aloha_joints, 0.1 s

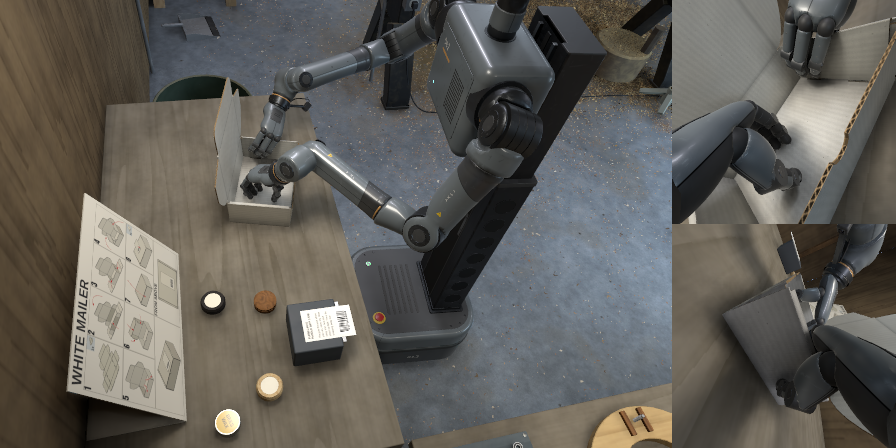R joints 8 41 -24 103 75 -44 -81, 556 -168 31, 52 14 -84, 5 98 19, 4, tips 15 39 119, 25 59 123, 6 60 123, -14 60 121. L joints 19 13 -41 92 17 -61 10, 548 -10 19, 0 0 -100, -79 61 0, 38, tips 18 -19 124, 26 -72 125, 6 -76 125, -15 -76 121. Torso joints 710. Base. Camera 580 927 1105, -16 -59 -79, -99 13 10
[0.338, 0.233, -0.713, 1.610, 0.302, -1.063, 0.168, 0.40, 0.018, -0.019, 0.124, 0.026, -0.072, 0.125, 0.006, -0.076, 0.125, -0.015, -0.076, 0.121, 0.135, 0.722, -0.427, 1.793, 1.317, -0.765, -1.407, 0.04, 0.015, 0.039, 0.119, 0.025, 0.059, 0.123, 0.006, 0.060, 0.123, -0.014, 0.060, 0.121, 0.710, 0.000, 0.000, 0.000]

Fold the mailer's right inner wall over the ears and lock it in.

[0.340, 0.234, -0.717, 1.578, 0.314, -1.049, 0.156, 0.46, 0.016, -0.013, 0.124, 0.026, -0.075, 0.125, 0.006, -0.075, 0.125, -0.016, -0.076, 0.121, 0.109, 0.687, -0.475, 1.802, 1.103, -0.667, -1.350, 0.00, 0.018, 0.043, 0.119, 0.025, 0.055, 0.122, 0.006, 0.059, 0.122, -0.014, 0.058, 0.120, 0.709, 0.000, 0.000, 0.000]
